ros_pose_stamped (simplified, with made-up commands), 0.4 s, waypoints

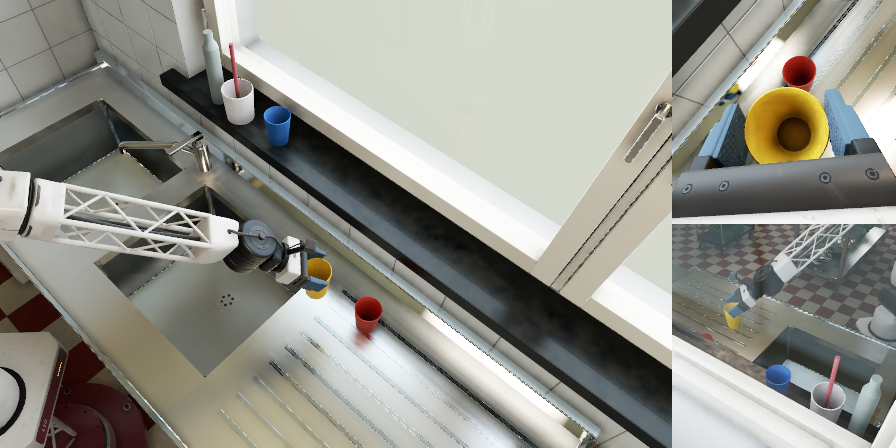R 919 160 263, 81 1 -59, 1 -100 0, 71. Camera 879 -452 1304, 7 58 -81, 100 -6 5
pose: {position: {x: 0.9192, y: 0.1602, z: 0.2632}, orientation: {x: -0.890, y: -0.005, z: -0.455, w: 0.003}}
gripper: {position: 0.0706}

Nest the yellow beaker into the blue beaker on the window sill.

pose: {position: {x: 0.8679, y: 0.2733, z: 0.3414}, orientation: {x: -0.888, y: -0.075, z: -0.452, w: 0.041}}
gripper: {position: 0.0667}
